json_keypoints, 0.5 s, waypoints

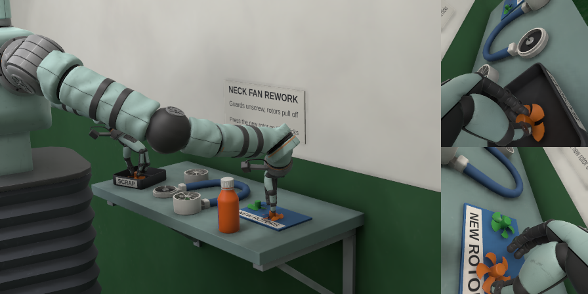R 537 -300 42, 0 0 -100, 46 89 0, 41, tips 13 13 105, 20 66 106, 5 67 106. L 368 191 34, 0 1 -100, -69 72 1, 8, tips 13 -27 105, 20 -47 106, 5 -48 106. Base. Camera -268 -1663 585, 43 87 -24, 89 -45 -4
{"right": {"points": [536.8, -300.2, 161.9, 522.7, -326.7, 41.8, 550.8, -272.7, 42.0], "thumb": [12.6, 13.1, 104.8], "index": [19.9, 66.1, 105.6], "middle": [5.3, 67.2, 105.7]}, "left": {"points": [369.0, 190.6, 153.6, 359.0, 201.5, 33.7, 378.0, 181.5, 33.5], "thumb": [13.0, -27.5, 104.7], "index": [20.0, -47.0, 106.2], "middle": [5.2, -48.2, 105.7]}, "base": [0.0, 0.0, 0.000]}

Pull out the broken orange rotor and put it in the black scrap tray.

{"right": {"points": [537.3, -299.7, 148.3, 526.9, -319.0, 28.2, 547.5, -279.4, 28.4], "thumb": [12.7, 23.2, 103.3], "index": [19.9, 57.0, 105.1], "middle": [5.4, 58.0, 104.2]}, "left": {"points": [368.9, 190.2, 146.6, 361.6, 198.3, 26.6, 375.5, 183.8, 26.5], "thumb": [14.8, -38.8, 101.5], "index": [18.2, -39.5, 103.6], "middle": [5.1, -44.3, 104.2]}}
